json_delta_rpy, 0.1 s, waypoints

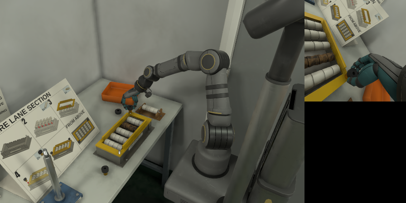R 510 -96 855, -1 -2 -100, 91 42 -2, 21, tips 12 23 104, 20 57 105, 5 57 105. Base. Camera -45 705 1582, 39 -72 -58, -87 -49 3

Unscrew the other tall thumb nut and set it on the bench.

{"arm": {"position": {"x": 1.0, "y": 0.3, "z": 0.3}, "rotation": {"roll": 1.3, "pitch": -0.6, "yaw": 32.5}, "grip": 0.08, "thumb": {"thumb_x": 4.0, "thumb_y": 17.0, "thumb_z": -5.0}, "index": {"index_x": -1.3, "index_y": -10.5, "index_z": -2.8}, "middle": {"middle_x": -0.1, "middle_y": -8.3, "middle_z": -2.8}}, "base": {"forward": 0.7, "left": -0.2, "turn_left": 0.0}}
